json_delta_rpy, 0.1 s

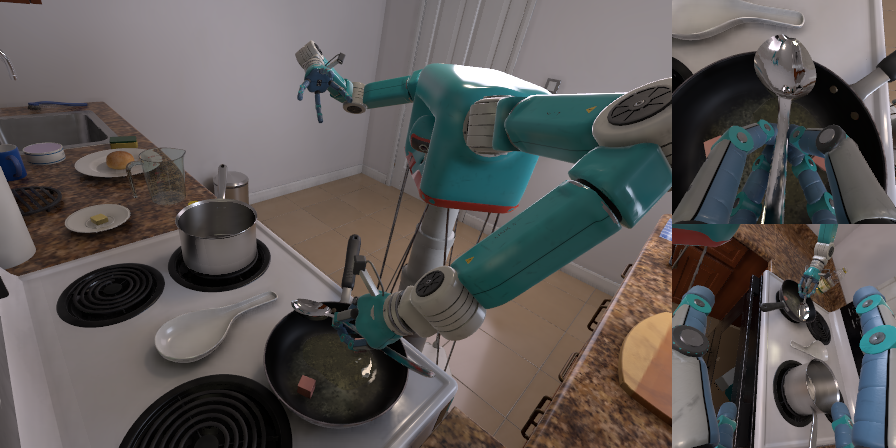R 392 -50 344, -33 86 -39, 93 36 2, 126, tips 0 -73 123, 72 0 123, 0 72 123, -72 0 123. L 296 551 102, 53 -42 -74, -3 -88 47, 1, tips 0 8 123, 8 0 123, 0 -7 123, -7 0 123. Camera 335 965 551, -1 -86 -52, -99 -5 10

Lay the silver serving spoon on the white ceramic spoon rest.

{"left": {"position": {"x": 3.1, "y": -3.1, "z": 13.0}, "rotation": {"roll": -0.5, "pitch": -0.4, "yaw": 1.9}}}
